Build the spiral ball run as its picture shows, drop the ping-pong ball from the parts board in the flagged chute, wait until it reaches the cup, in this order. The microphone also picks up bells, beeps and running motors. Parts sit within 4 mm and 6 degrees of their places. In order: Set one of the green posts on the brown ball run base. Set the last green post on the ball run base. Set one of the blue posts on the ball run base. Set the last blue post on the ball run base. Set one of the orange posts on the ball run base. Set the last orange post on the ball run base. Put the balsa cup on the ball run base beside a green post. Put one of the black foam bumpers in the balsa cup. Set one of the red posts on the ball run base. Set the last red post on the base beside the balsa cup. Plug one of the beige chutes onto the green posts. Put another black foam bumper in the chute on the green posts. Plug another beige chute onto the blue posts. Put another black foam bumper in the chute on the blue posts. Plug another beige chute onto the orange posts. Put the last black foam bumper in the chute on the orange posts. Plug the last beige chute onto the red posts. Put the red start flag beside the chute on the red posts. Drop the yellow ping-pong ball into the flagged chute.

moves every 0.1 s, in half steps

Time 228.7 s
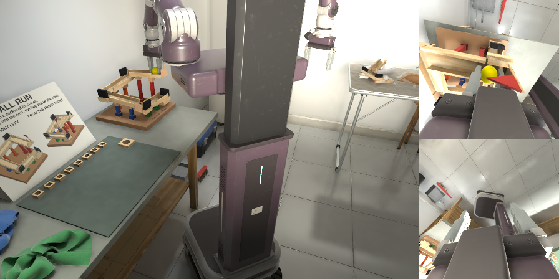C532 R616601562500600499570500428094e595479549 L432625613500600500592500462036e449520565

hold
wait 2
L500498497500500500514
L498498499
hold
hold
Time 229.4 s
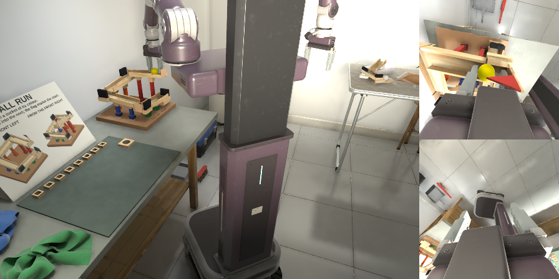C532 R616601562500600499570500428094e595479549 L432625613500600500592500462050e449520565

L501494498
L501476498
L500456497
L498444496
L499438494
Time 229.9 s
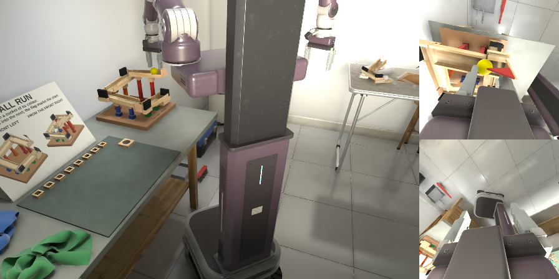C532 R616601562500600499570500428094e595479549 L432617614500600500592500462050e450515563

L500436493
L497442483
L492460453
L488474425
L488482407
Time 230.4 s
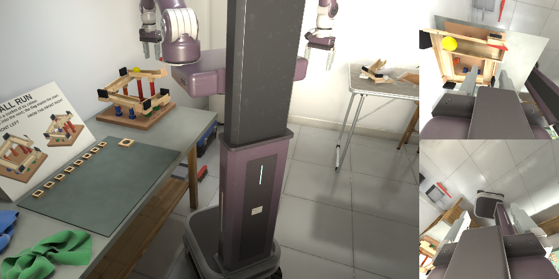C532 R616602562500600499570500428094e595479549 L430605605500600500592500462050e450502555

L488488407498500499530
L490492426
L494494451
L497496473
hold
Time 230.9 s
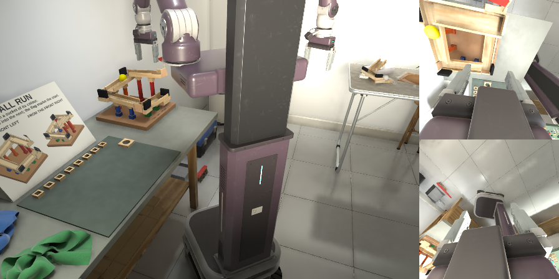C532 R616601562500600499570500428094e595479549 L428603589500600500592500462080e449493547

hold
hold
hold
hold
hold
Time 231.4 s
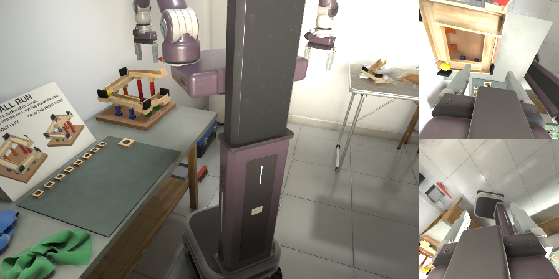C532 R616601562500600499570500428094e595479549 L428603589500600500592499462080e449493547

hold
hold
hold
hold
hold
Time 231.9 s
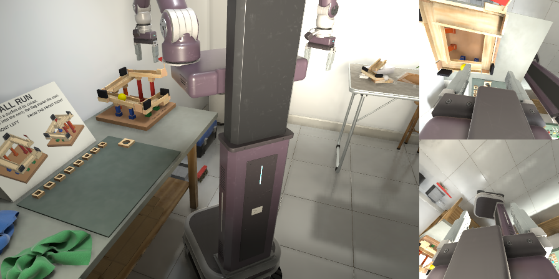C532 R616601562500600499570500428094e595479549 L428603589500600500592499462080e449493547

hold
hold
hold
hold
hold
